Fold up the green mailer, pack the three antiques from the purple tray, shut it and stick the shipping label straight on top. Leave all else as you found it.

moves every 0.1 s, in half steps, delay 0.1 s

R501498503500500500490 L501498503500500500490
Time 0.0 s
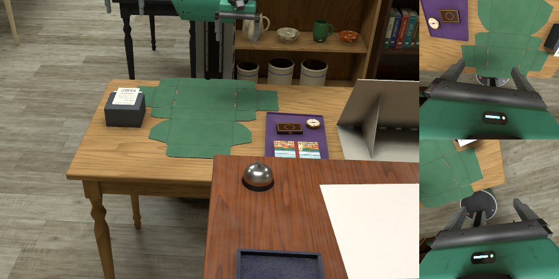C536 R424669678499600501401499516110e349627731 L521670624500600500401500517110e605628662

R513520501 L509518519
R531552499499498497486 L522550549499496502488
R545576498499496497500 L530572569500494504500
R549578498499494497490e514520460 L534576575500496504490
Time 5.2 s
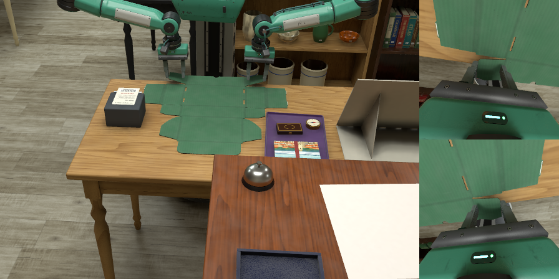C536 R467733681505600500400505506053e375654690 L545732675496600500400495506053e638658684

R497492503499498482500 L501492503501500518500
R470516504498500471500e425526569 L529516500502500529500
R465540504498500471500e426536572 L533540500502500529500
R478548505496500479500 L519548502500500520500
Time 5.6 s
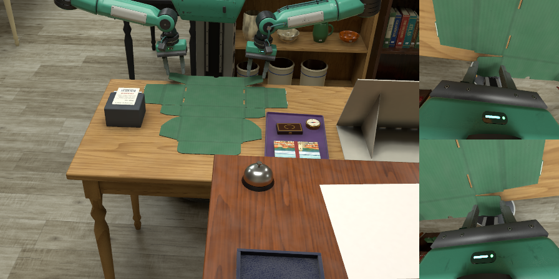C536 R466731681514599500401514506050e369655696 L545731675485599501401485506050e643658691

R497538501499500488500 L501536503500500511500
R510514498 L487512501
R519500497 L479500502
R522498499 L479496502e487496476
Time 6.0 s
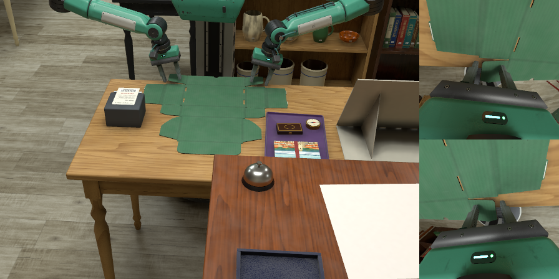C536 R464738681524597499403524506051e363660702 L547737675476597501403476506050e647660698

R522482501 L479482502
R520466500499500497500 L479464502500500504500
R526456501499500493500 L473456506500500509500
R530458501499500488500 L469460506500500511500
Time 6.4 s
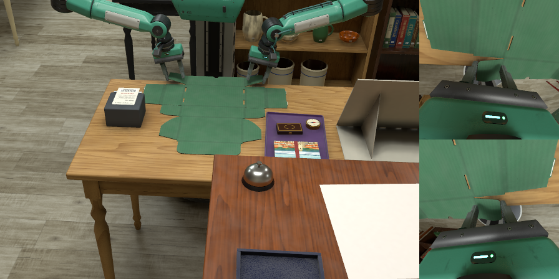C536 R467734681523597499403523506052e366659699 L544734675476597501403476505052e645659694

R533462500498500486500 L466462502500500511500
R535462500498500486500 L463462503501500513500
R544466500498500484500 L454466505502502516500
R555472499499500482500 L444474508503500519500
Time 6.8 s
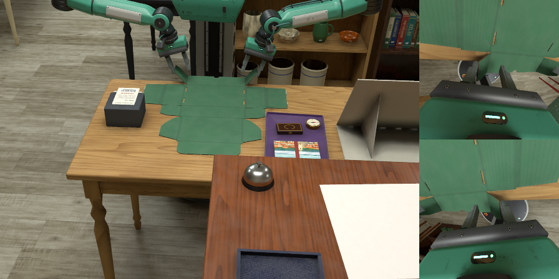C536 R474726680531595498405531506050e367657698 L537726676469595502405469505050e644657693

R563488498499500478500 L437488504502500521500
R563504496497500477500e521530483 L437504504501500522500e480510471
R558524498497500477500 L440522506500500524500
R549534498497500477500 L449532506500500524500
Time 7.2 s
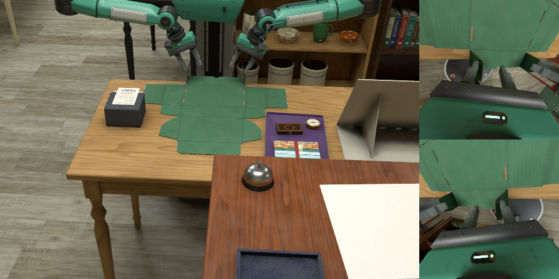C536 R487724680544590497410544505050e371661694 L525723676456590503410456505050e640659687

R530532501499500482500 L467532505501500518500
R515524500499500488500 L483524503500500511500
R506518501499500493500 L492518503499500506500
R504518502499500493500 L495516502499500506500
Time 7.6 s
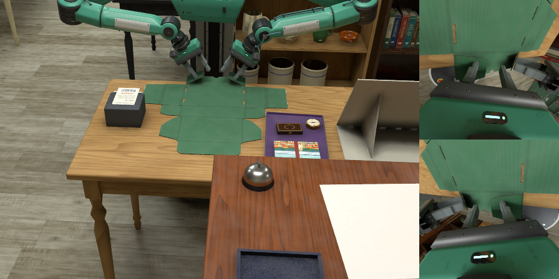C536 R494730679555584497416555505050e373669694 L518729677445583503417445505050e638664685

R502512501 L497510503
hold
hold
hold
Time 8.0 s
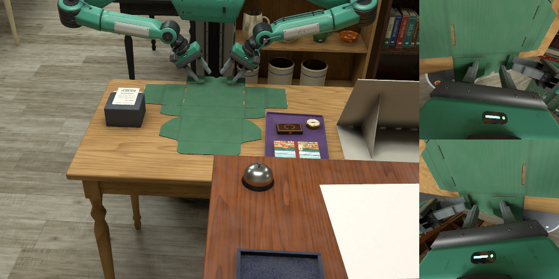C536 R495732679557582497418557505050e372672695 L517732677443582503418443505050e638666686

hold
hold
L497500503
hold
hold
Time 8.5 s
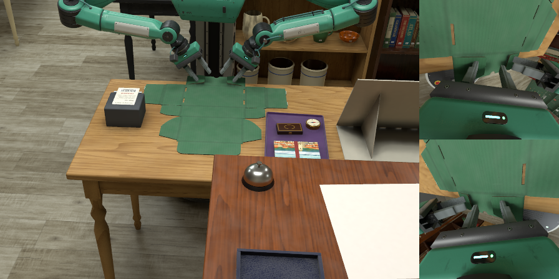C536 R495732679557582497418557505050e372672695 L517732677443582503418443505050e638666686

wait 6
R499500502
hold
hold
hold
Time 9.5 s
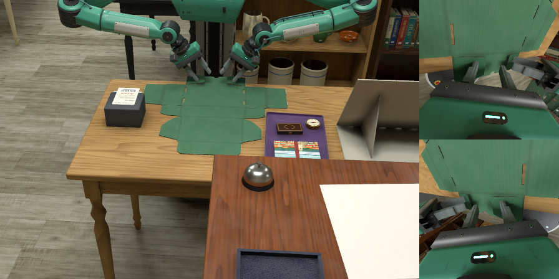C536 R495732679557582497418557505050e372672695 L517732677443582503418443505050e638666686

R487460505500500515500 L513458501500500485500
R472420503502500529500 L527420499500500471500
R464408492502500534500e519396471 L534410487498500466500
R458430477503500532500 L537432471497500468500
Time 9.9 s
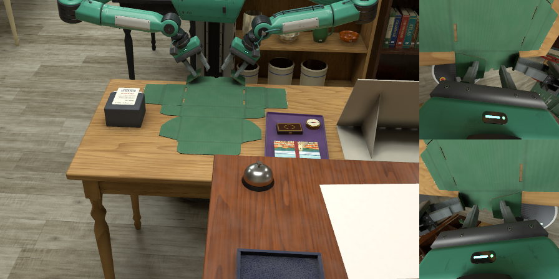C536 R492725679549587497413549505050e373664692 L519724677451587503413451505050e638661684

R451460449503500528500 L540462441497500472500
R444488424502500521500 L544488417499500478500
R440502414503500519500 L546500404500500480500
R439504411501500518500e501494498 L546504404500500480500e488482488
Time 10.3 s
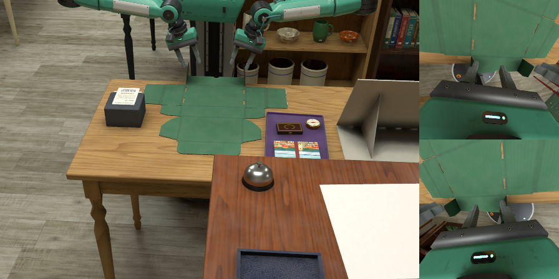C536 R482716669531595498405531506050e375651690 L528715665469595502405469506050e636654682

R439504411500500520500e510484493 L546504404497500481500e484484482
R440504414500500520500e516482490 L546504404497500481500e483490479
R441504412500500520500e519486487 L547504407497500481500e479492478
R441510416501500518500e520496485 L546508409497500481500e476496476
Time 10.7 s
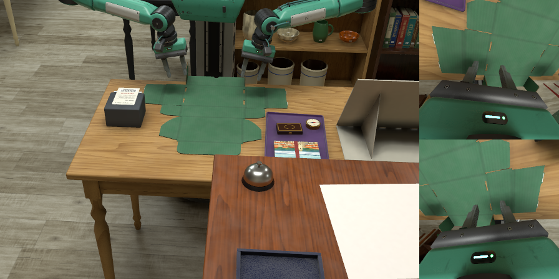C536 R470717650518598499402518506050e376648689 L538717645482598502402482506050e633651679

R452528432501500513500e520508485 L536528426498500486500e474504475
R468552455500500511500 L525554450498500490500
R482582477 L513580475
R494592493 L503592493497500497500
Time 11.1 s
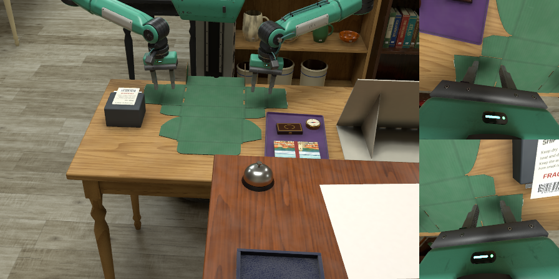C536 R460723635508600500400508506050e380650687 L545723629492600501401492506050e630651675

R499580502 L498580504
R501552503 L497552503
R501524503 L497524503
R501506503
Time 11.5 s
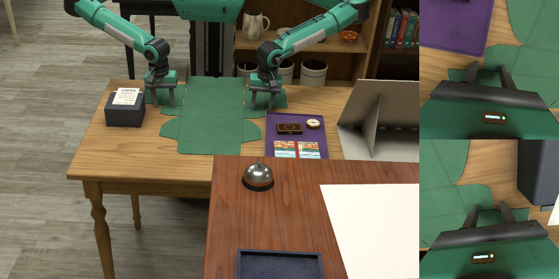C536 R460738634507600500400507506050e382658685 L546738628493600501400493506050e627658673

hold
hold
R508506501 L490506502
R518506499 L481506503501498503500e489502491
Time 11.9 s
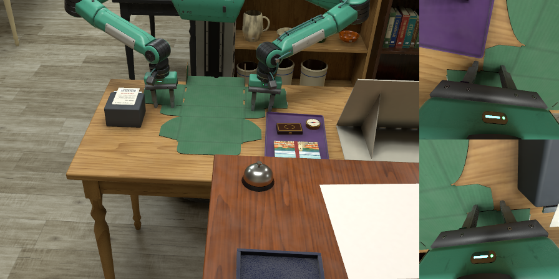C536 R460739634506600499400506506050e382658685 L546739628494600500400494507050e627658673

R525506498 L475506502e482500485
R526504496 L472502503
R522490499 L477490503
R520474500 L481474503
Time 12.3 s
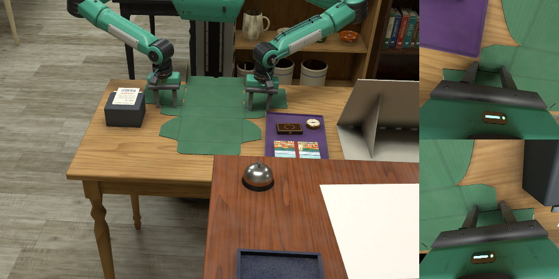C536 R462739633505600500400505506051e385658683 L543739628495600500400495506051e624658671

R521460503 L481460503
R524454504 L477454507
R529458504 L473458507
R527468503499498493500e507486494 L473466506501500507500
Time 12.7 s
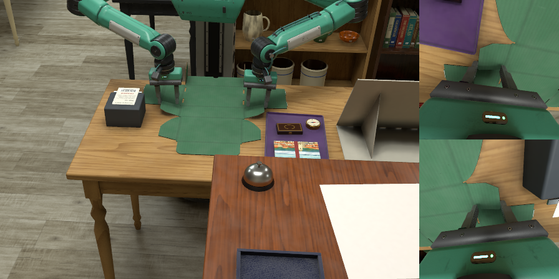C536 R464733633504600500400504506053e386655683 L541733628495600500400495505052e624655671

R500492504499498482500 L498490504501500518500
R472518505498500471500 L528518502501502527500
R464542506498500471500 L535542500500500529500
R479548504499500478500 L520548500501500522500e529524528
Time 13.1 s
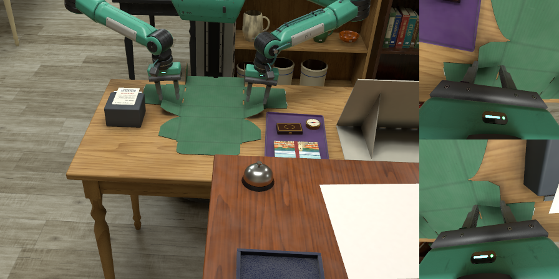C536 R464731633514599499401514505050e381656686 L542731628486599501401486506050e628656674

R498534504499500488500 L499534502
R511512500 L488510501500500504500
R518500499 L479500502
R522498499501500498500 L479498504
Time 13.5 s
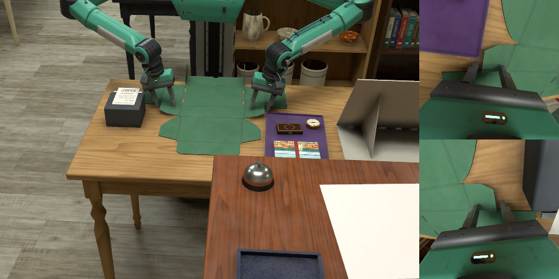C536 R462738633523597498403523505051e377662689 L544737628476597501403476506050e632659678

R522484501 L479482504
R522466501500500496500 L479464504
R528454502499500493500 L472454505499500506500
R532456501498500490500 L467458505500500511500
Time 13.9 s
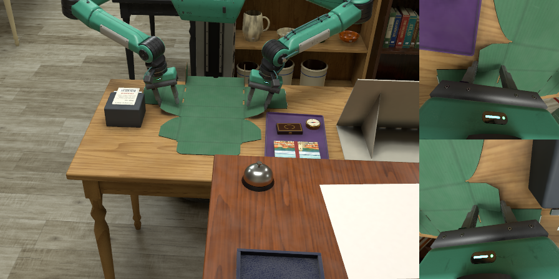C536 R464736633523597499403523506052e378661688 L541735628477597502403477505052e630658676

R533462500499500488500 L465462504501500513500
R535462500499500487500 L463462503501502513500
R544466500498500484500 L454466505502502516500
R555472499498500479500e516508490 L443472505501500518500e486502487
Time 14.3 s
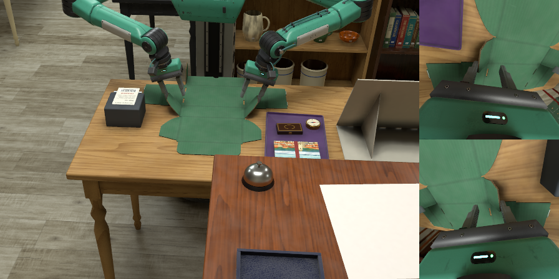C536 R471727632530595498405530506050e379659687 L534726628469595502405469505050e630657676

R563488498497500477500e518520489 L438488505502500521500e482510485
R563504498497500477500e520530489 L437502504501500522500e482520485
R558522498499500478500 L440522506500500524500e482532487
R549532498499500478500 L449532506501500522500e486534492
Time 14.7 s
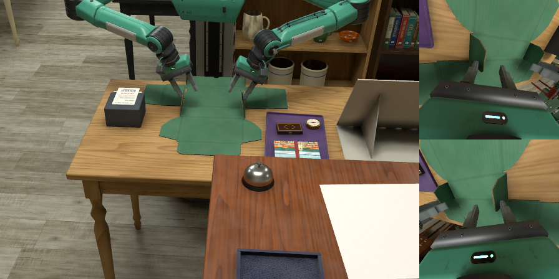C536 R484724632544590497410544505050e382662685 L522723629456590503410456505050e626659673

R531534499497500481500 L465532504501500518500
R513524501499500488500 L483522503500500511500
R505518502499500493500 L492518503499498506500
R504516502498500495500 L495516502499500506500
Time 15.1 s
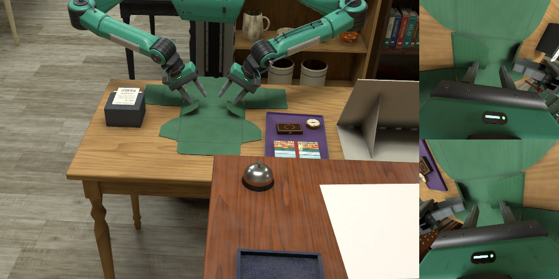C536 R491730631555583497417555505050e384670685 L514729629445584503417445505050e625665672

R502510501 L495510502500500504500
R500502500
L499498502
hold
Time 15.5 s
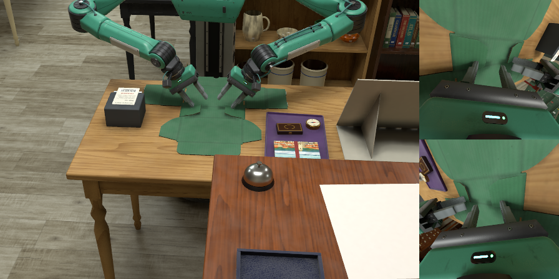C536 R492732631557582497418557504050e384673686 L513732629443582503418443505050e625667672

hold
hold
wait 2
R488458503501500513500 L513460501500500485500
R473422506503500528500 L528422502498500471500
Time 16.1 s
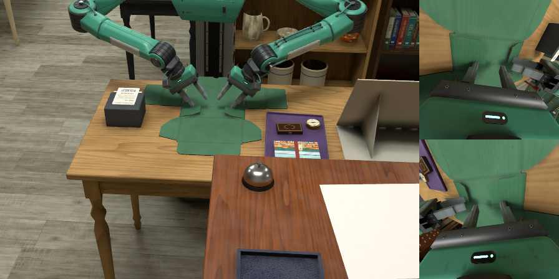C536 R492732631557582497418557504050e384673686 L513732629443582503418443505050e625667672

R459408512502500534500 L539408507496500465500
R450430523503500532500 L550430516499500469500e504442500
R432460535501500527500 L570460525499500473500e525458518
R418488546501500522500e476476513 L587488535499500478500e541478536
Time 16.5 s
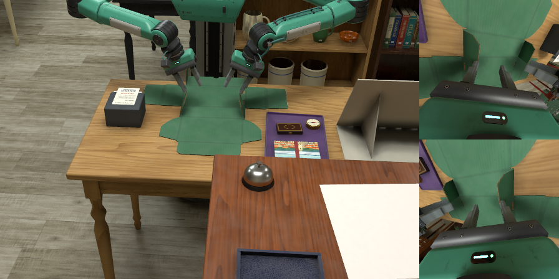C536 R484717633538592498408538505050e384657684 L521717631461592502408461505050e625655672

R407502555503500519500e447478540 L597502544500500480500e550490549
R407506555502500516500e444476545 L597504544500500480500e549496551
R405506556501500518500 L598504545500500480500
R406506556502500521500 L597506544500500480500
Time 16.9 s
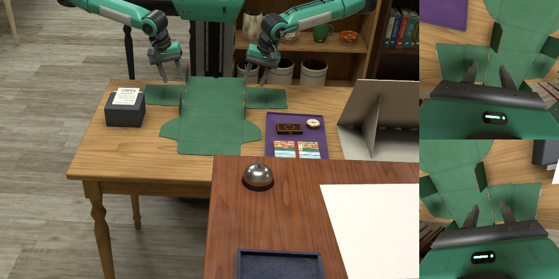C536 R466716643525597498403525506050e373650692 L541716638475597501403475505050e636652682

R407506555503500519500 L597506544499500482500
R410512554503500519500 L594510540499500482500
R428530542502500514500 L575530534500500485500
R452554529502500510500 L549556522500502489500e514510522
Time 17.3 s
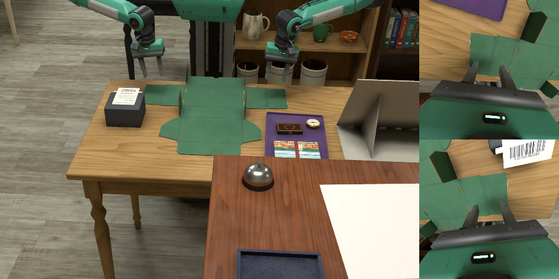C536 R447718654512599499401512506050e362648703 L561717647488599500401488505050e646652696

R475582513 L524582511e498512499
R491596505501500503500 L507592503499500497500
R499580502e510530487 L499578502
R502550501 L498550504
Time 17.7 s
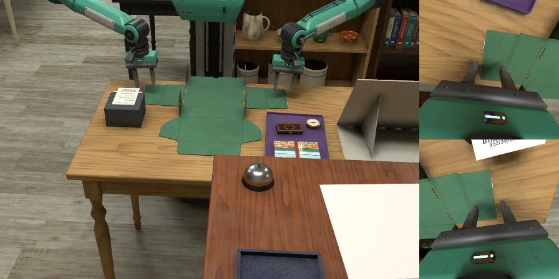C536 R441734657507600500400507506050e360655705 L567733649493600501400493506050e648655698

R501522503 L498522504
hold
L499508502
hold
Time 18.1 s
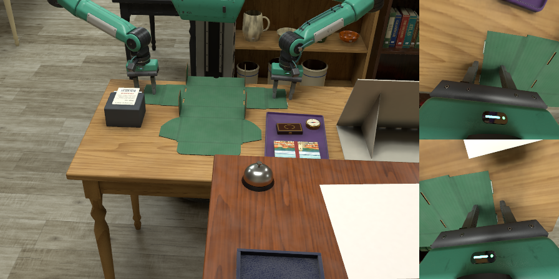C536 R441739657506600499400506506050e361656704 L567739649493600500400493506050e647657697

R503508503
R508508501 L492506503
R515508500 L484506502
R520506500 L478504499
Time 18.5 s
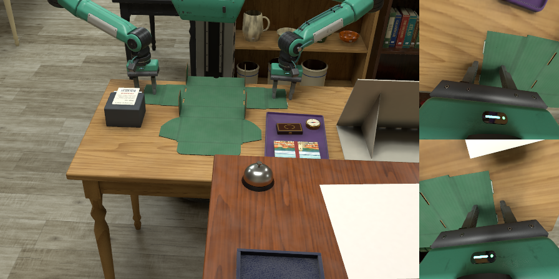C536 R441739657505600500400505506052e362656703 L567739649495600500400495506052e646657696

R525504498 L474502499
R522490499 L478488499
R520472500 L482472501
R519458502 L483458503
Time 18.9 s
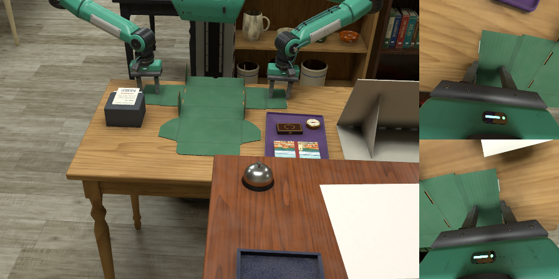C536 R444739657505600500400505506052e363656701 L564738649495600501400495505052e645657694

R523454504 L477452507
R527458503 L473456506
R532462501 L467462505
R540462498 L461462504
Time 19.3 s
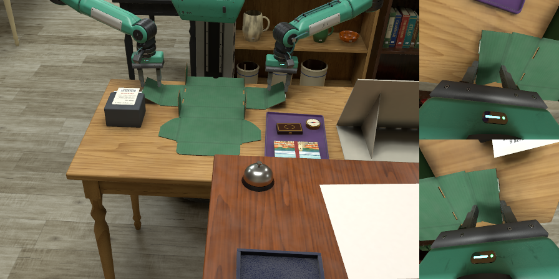C536 R446730657505600500400505506052e364653701 L562729649495600500400495505052e645655693

R549464498 L452462505
R555470499 L445470506
R560478499 L440478506e466488458
R560490499 L440488506e466490458
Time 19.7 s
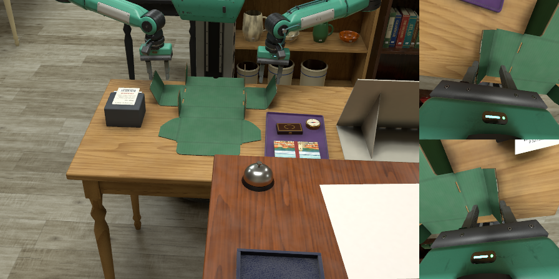C536 R455722656505600500400505506051e369649696 L553722650494600500400494506051e641653688

R554494498500500496503 L447494507501502503504e465492460
R514484502 L486484502
R470472504499500497506 L530472501499500502509
R435480508 L564478500
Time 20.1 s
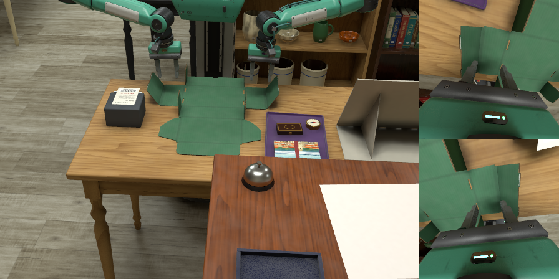C536 R461720655506600500400506506060e374648691 L547719649494600501400494506061e636651682

R425504510 L572502502499500502500
R438542507e464520536 L558542498
R462572502e481530518 L537572497e516522518
R483588499e498540499 L516588498e495520496
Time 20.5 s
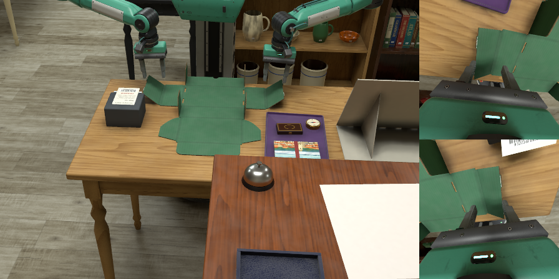C536 R448724657507600499400507506060e364649700 L560723650493600500400493506061e644652693

R500584500 L499584502
R526562501 L472560505
R551530499 L449528506
R565510497 L434508505
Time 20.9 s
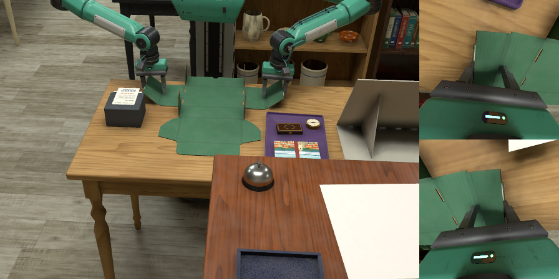C536 R451738656507600500400507506060e366657699 L557738649493600501400493506061e643657690

R564504498 L434504505
R553502500 L447502505
R538498499 L465498504
R522484501 L480482504
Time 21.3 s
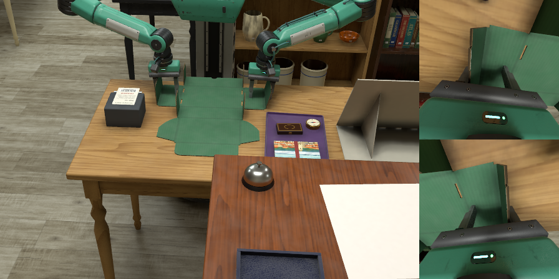C536 R462739656506600500400506506061e375659691 L546739650494600500400494506061e635659681

R513466501 L488464503
R517454501 L483454503
R522454501 L479454504e490478489
R526458501 L474458504
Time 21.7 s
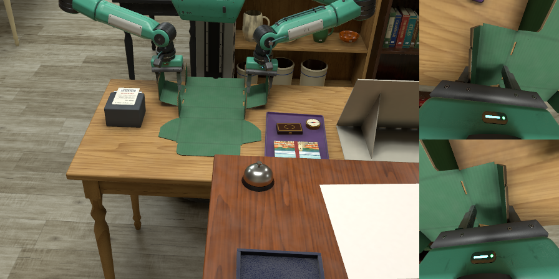C536 R464733656505600500400505506062e376656689 L544732650494600500400494506063e634657680

R530460501 L472460503
R536462499e523478484 L465462504
R542464499 L459462503
R547466499 L454466504
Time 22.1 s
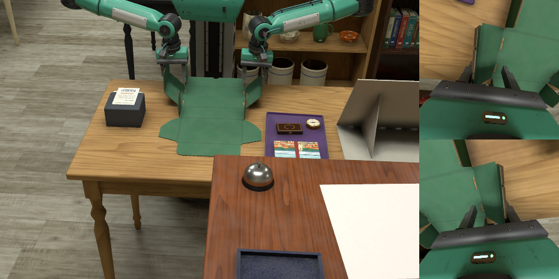C536 R469725655505600500400505506061e379652687 L539724651494600500400494506061e631653677

R539470500 L461470504
R493468501 L506468501
R440464506 L557464500
R416454510 L581454500
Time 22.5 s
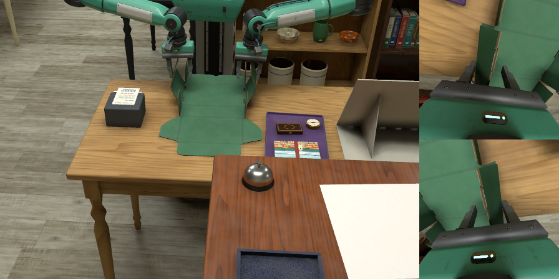C536 R472719655506600500400506506060e383648685 L536718650493600500400493506061e627650673

R421446510 L577446500
R427438506 L572438497
R437438504 L561438497
R463456503 L536458499
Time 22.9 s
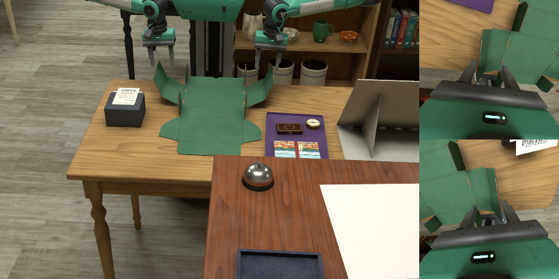C536 R458709656507600499400507506060e369644696 L551708650493600500400493506061e640648687

R485482504 L513482499
hold
hold
hold
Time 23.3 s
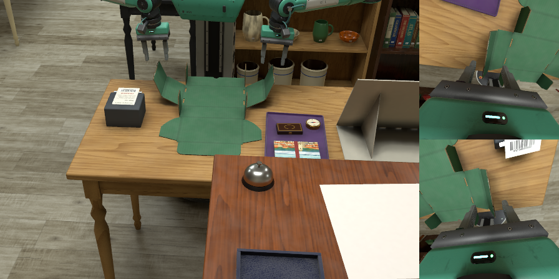C536 R453703656507600500400507506060e366642699 L555703649493600500400493506061e643647691

hold
hold
hold
R538502498499498502512e534492469 L487502523498524499505
R577504495500498504523e567488440 L474506543498550499511e488496488
